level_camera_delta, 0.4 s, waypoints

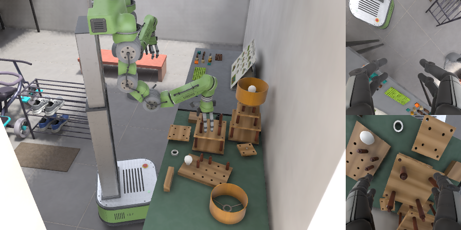R 190 1030 1344, 0 100 0, -21 0 98, 126, tips 18 -74 147, 18 74 147, -18 74 146, -18 -74 146. L -148 963 2072, 0 100 0, -53 0 85, 69, tips 18 43 147, 18 -43 147, -18 -43 146, -18 43 147. Base. Camera 1228, 1 59 81, 100 -1 0

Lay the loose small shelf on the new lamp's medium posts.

R494471514500498500499i500501499m500500500r500500500 L500500499500500500501t500500500i500500499m500500500r500499500 B500500501
